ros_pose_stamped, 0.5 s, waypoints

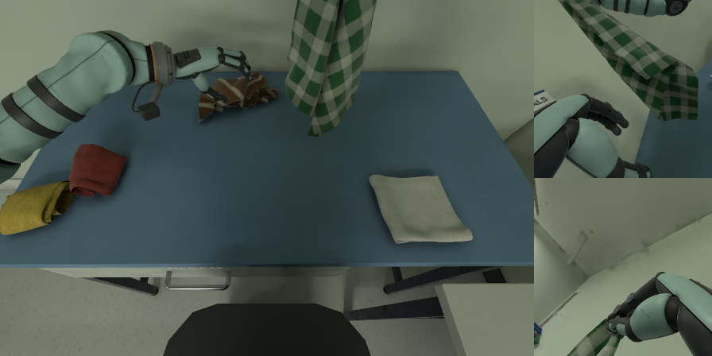R 520 -96 1352, 7 90 -42, 3 42 91, 0, tips 14 36 104, 18 42 105, 4 32 102. L 557 63 987, 22 -53 -82, -31 76 -57, 50, tips 13 -8 104, 18 -71 105, 3 -71 105. Base. Head 0 48. Camera 168 0 1297, 51 0 -86, 0 -100 0
right_pose: {position: {x: 0.5197, y: -0.0964, z: 1.3518}, orientation: {x: 0.032, y: 0.843, z: 0.537, w: 0.019}}
right_gripper: {position: 0.0000}
right_thumb: {thumb_x: 0.0140, thumb_y: 0.0363, thumb_z: 0.1043}
right_index: {index_x: 0.0179, index_y: 0.0418, index_z: 0.1054}
right_middle: {middle_x: 0.0041, middle_y: 0.0322, middle_z: 0.1022}
left_pose: {position: {x: 0.5569, y: 0.0625, z: 0.9873}, orientation: {x: -0.186, y: 0.936, z: -0.293, w: 0.058}}
left_gripper: {position: 0.0499}
left_thumb: {thumb_x: 0.0129, thumb_y: -0.0081, thumb_z: 0.1044}
left_index: {index_x: 0.0179, index_y: -0.0705, index_z: 0.1053}
left_middle: {middle_x: 0.0035, middle_y: -0.0707, middle_z: 0.1050}
base: {forward: 0.0000, left: 0.0000, turn_left: 0.000}
head: {pan: 0.000, tilt: 0.839}

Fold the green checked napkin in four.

right_pose: {position: {x: 0.5178, y: -0.0953, z: 1.3513}, orientation: {x: 0.002, y: 0.843, z: 0.538, w: -0.001}}
right_thumb: {thumb_x: 0.0174, thumb_y: 0.0666, thumb_z: 0.0867}
right_index: {index_x: 0.0151, index_y: 0.0199, index_z: 0.0937}
right_middle: {middle_x: 0.0046, middle_y: 0.0278, middle_z: 0.0986}
left_pose: {position: {x: 0.5567, y: 0.0625, z: 0.9873}, orientation: {x: -0.185, y: 0.936, z: -0.293, w: 0.058}}
left_gripper: {position: 0.0503}
left_thumb: {thumb_x: 0.0130, thumb_y: -0.0079, thumb_z: 0.1044}
left_index: {index_x: 0.0179, index_y: -0.0707, index_z: 0.1053}
left_middle: {middle_x: 0.0035, middle_y: -0.0708, middle_z: 0.1050}
